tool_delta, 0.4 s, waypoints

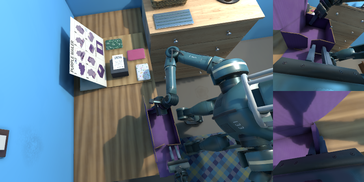R 49 1012 240, -49 87 -9, -18 0 98, 9. L 164 993 8, -18 35 92, 98 1 19, 22. Base. Camera 1822, -5 94 35, 100 5 0

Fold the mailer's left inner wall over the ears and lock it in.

R501500500500500499491 L477538445511495507500 B500500500
